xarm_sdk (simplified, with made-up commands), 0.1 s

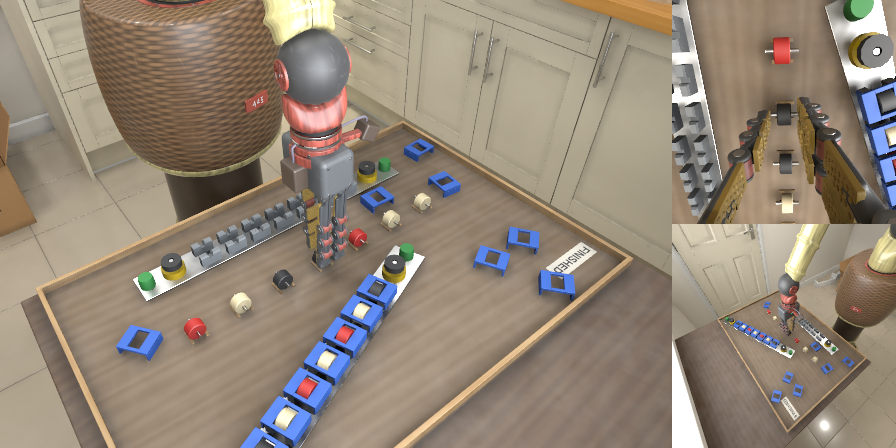R 562 -226 51, -1 0 -100, 97 -22 -1, 29. Base. Camera 940 -641 599, -48 57 -67, 78 63 -2
arm.set_servo_cartesian([562.1, -225.5, 51.2, -179.5, -0.1, 77.0])
arm.set_gripper_position(188)
base.move(0.0, 0.0, 0.0)

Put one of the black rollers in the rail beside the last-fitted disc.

arm.set_servo_cartesian([562.9, -225.1, 50.1, -179.6, 0.0, 77.0])
arm.set_gripper_position(1)
base.move(0.1, 0.0, 0.0)
